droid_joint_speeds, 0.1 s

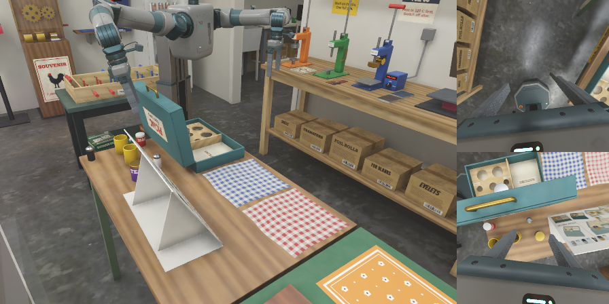R joints 36 108 -55 64 -56 79 -82, 308 -861 1100, 18 15 -97, 63 -78 -1, 88. L joints 95 4 -88 83 -86 93 -101, 596 -90 1092, 0 0 -100, 0 -100 0, 128. Torso joints 782. Base. Camera 1106 -1729 1526, -37 79 -48, 90 43 2

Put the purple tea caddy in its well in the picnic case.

[-0.06, -0.22, -0.41, -0.22, 0.14, -0.52, 0.36, 0.31, 0.00, 0.00, 0.00, -0.01, 0.00, 0.00, 0.00, 0.00, 0.000, 0.000, 0.000, 0.00]
